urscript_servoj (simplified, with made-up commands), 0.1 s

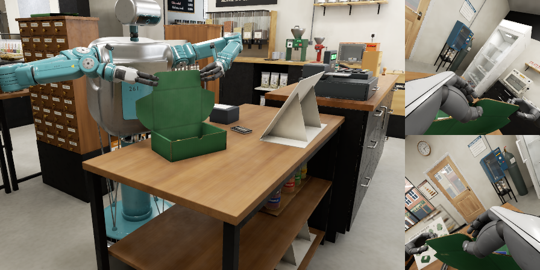R joints 74 72 -62 136 61 -25 112, 459 -102 273, 2 97 -26, 100 -4 -9, 18, tips 16 32 123, 21 64 124, 4 66 125. L joints 140 67 -136 130 108 1 74, 469 106 273, -7 -97 -25, -99 5 10, 20, tips 16 -30 124, 21 -66 125, 4 -65 125. Torso joints 243. Base. Camera 1512 -650 425, -77 57 -30, 59 81 0
right: servoj([1.2958, 1.2602, -1.0763, 2.3794, 1.0635, -0.4437, 1.9506])
right: rq_move(206)
right: set_thumb([0.016, 0.032, 0.123])
right: set_index([0.021, 0.064, 0.124])
right: set_middle([0.004, 0.066, 0.125])
left: servoj([2.4355, 1.1679, -2.3667, 2.2648, 1.8776, 0.0163, 1.2894])
left: rq_move(201)
left: set_thumb([0.016, -0.030, 0.124])
left: set_index([0.021, -0.066, 0.125])
left: set_middle([0.004, -0.065, 0.125])
set_torso([0.243])
set_base([0.000, 0.000, 0.0000])

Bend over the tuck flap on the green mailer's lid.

right: servoj([1.3014, 1.2296, -1.0812, 2.3808, 1.0129, -0.4676, 1.9977])
right: rq_move(212)
right: set_thumb([0.015, 0.031, 0.125])
right: set_index([0.021, 0.062, 0.125])
right: set_middle([0.004, 0.062, 0.125])
left: servoj([2.5163, 1.1051, -2.4759, 2.2673, 1.8965, 0.0890, 1.2986])
left: rq_move(214)
left: set_thumb([0.015, -0.032, 0.124])
left: set_index([0.021, -0.063, 0.125])
left: set_middle([0.004, -0.062, 0.125])
set_torso([0.244])
set_base([0.000, 0.000, 0.0002])
